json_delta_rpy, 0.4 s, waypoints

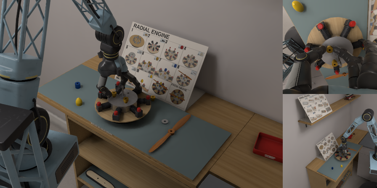R 547 -95 1015, 7 1 -100, 77 -64 5, 18, tips 0 -23 176, 30 106 170, 0 19 178, -30 106 170. Base. Camera -525 -553 1844, 77 24 -59, 31 -95 1

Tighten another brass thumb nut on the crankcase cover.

{"arm": {"position": {"x": 0.0, "y": 0.3, "z": -0.3}, "rotation": {"roll": -1.4, "pitch": 0.1, "yaw": 23.1}, "grip": 0.14, "thumb": {"thumb_x": 0.0, "thumb_y": -1.0, "thumb_z": 0.0}, "index": {"index_x": 0.0, "index_y": -3.3, "index_z": 2.1}, "middle": {"middle_x": 0.0, "middle_y": 0.9, "middle_z": 0.0}, "ring": {"ring_x": 0.0, "ring_y": -4.4, "ring_z": 3.2}}, "base": {"forward": -0.1, "left": 0.0, "turn_left": 0.0}}
